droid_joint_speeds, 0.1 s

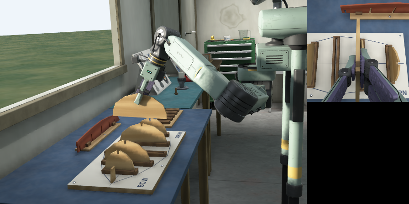R joints -84 95 53 125 83 95 -42, 639 133 196, 48 -1 -88, -2 -100 0, 5. Torso joints 618. Base. Camera 252 1395 477, 25 -94 -22, -97 -24 -6

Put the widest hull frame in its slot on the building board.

[-0.36, -0.37, 0.18, -0.03, 0.32, -0.14, 0.51, 1.00, 0.000, 0.000, 0.000, 0.00]
